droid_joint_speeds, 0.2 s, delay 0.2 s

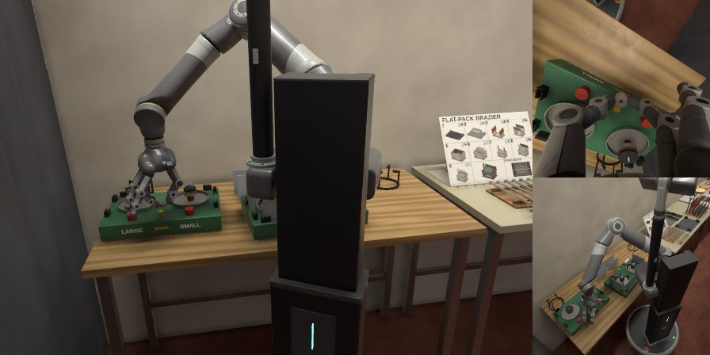R joints -61 49 43 103 -59 54 -32, 28 544 148, 0 0 -100, -82 58 0, 18, tips 0 -22 175, 30 100 175, 0 19 178, -30 100 175. Torso joints 908. Base. Camera -921 -193 656, 87 35 -36, 36 -93 -3

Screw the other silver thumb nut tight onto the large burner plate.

[0.00, 0.19, 0.05, -0.55, -0.06, 0.42, -1.10, 0.98, 0.000, 0.000, 0.000, 0.000, 0.000, 0.000, 0.000, 0.000, 0.000, 0.000, 0.000, 0.000, 0.000, 0.000, 0.000, 0.00]
